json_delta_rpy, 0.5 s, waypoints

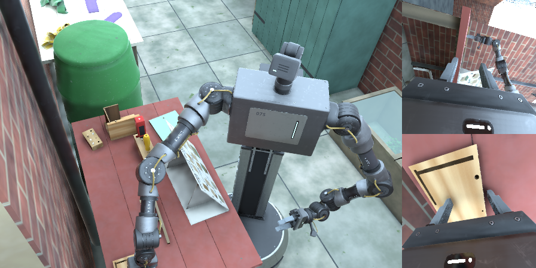R 613 -430 21, 7 -12 -99, -50 85 -14, 80. L 289 116 21, 53 -85 0, 0 0 100, 50. Base. Camera 1172 -139 1576, -65 -9 -75, -18 98 4

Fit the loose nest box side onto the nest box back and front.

{"right": {"position": {"x": -7.9, "y": 86.6, "z": -8.3}, "rotation": {"roll": 1.7, "pitch": 0.8, "yaw": 0.9}, "grip": 0.72}, "left": {"position": {"x": 1.6, "y": -0.9, "z": -0.4}, "rotation": {"roll": 0.1, "pitch": 0.1, "yaw": 0.0}}}
